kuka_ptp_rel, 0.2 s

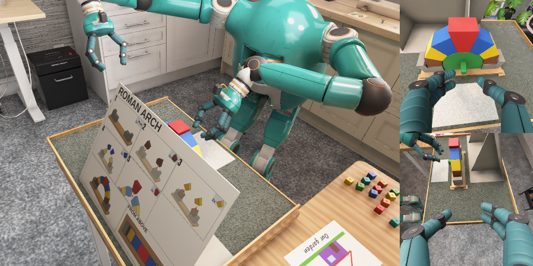R joints 98 79 -47 72 118 -88 36, 609 -300 227, 16 57 -81, 96 -27 0, 53, tips 0 -36 145, 12 34 147, -12 35 147. L joints 106 57 -74 122 -135 71 -14, 567 26 113, 66 -28 -70, -37 -93 1, 38, tips 0 28 145, 12 -28 147, -12 -27 147. Torso joints 375. Base. Camera 1133 379 648, -65 -41 -64, -59 81 8

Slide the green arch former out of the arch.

R: PTP_REL {A1 0.08, A2 0.02, A3 0.01, A4 0.03, A5 -0.01, A6 -0.04, A7 0.06}
R: GRIP(53.6)
L: PTP_REL {A1 0.02, A2 -3.85, A3 -0.98, A4 -2.88, A5 -2.33, A6 4.53, A7 4.44}
L: GRIP(40.1)
